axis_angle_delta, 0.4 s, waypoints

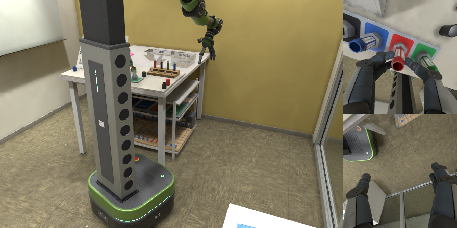R 601 -101 953, 0 0 -100, 100 0 0, 126, tips 0 -75 146, 12 74 147, -12 74 147. L 304 401 864, -1 4 -100, 59 -81 -3, 19, tips 0 17 145, 12 -19 147, -12 -18 146. Base. Camera -867 -1128 1437, 66 60 -45, 68 -73 2

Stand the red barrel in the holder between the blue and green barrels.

right position: 0.0 0.0 0.0
left position: 0.0 0.0 -1.6; rotation: 0.92 -0.34 -0.18 0.1; gripper: 0.4; thumb: 0.0 -1.0 -0.4; index: 0.0 0.9 -0.3; middle: 0.0 0.8 -0.2
base: 0.0 0.0 0.0
